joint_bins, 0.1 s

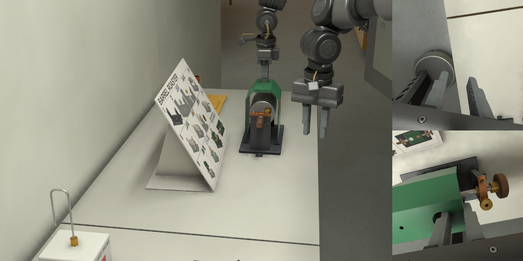R joints 126 41 -125 127 -66 15 7, 433 -288 197, 0 1 -100, -28 -96 -1, 20. L joints 133 41 -125 126 -68 23 -138, 435 293 248, 0 0 -100, 80 -61 0, 31. Torso joints 838. Base. Camera 817 1482 754, -7 -92 -38, -100 9 -3

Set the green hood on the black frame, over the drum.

127 128 128 128 128 127 129 0 128 128 128 128 128 128 128 72 128 128 128 128
